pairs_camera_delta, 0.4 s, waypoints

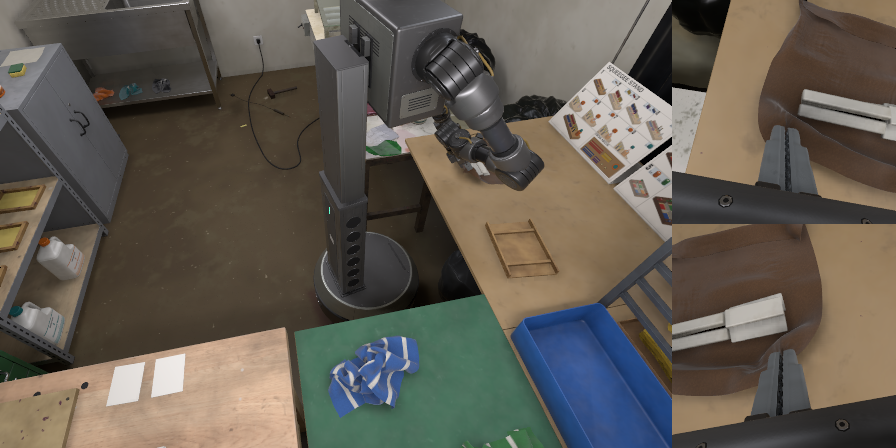R 520 -226 1411, 59 45 67, 13 77 -63, 2. L 507 -379 1538, 60 45 66, 13 77 -63, 2. Base. Camera 1864, -4 -63 -77

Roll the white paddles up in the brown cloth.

R: position x=+26 y=-6 z=-8 rotation rx=-1.5 ry=-10.8 rz=+9.1 grip=-1 | L: position x=+17 y=-2 z=-3 rotation rx=-1.6 ry=-10.4 rz=+8.8 grip=-2 | base forward=+0 left=+0 turn_left=+0.0
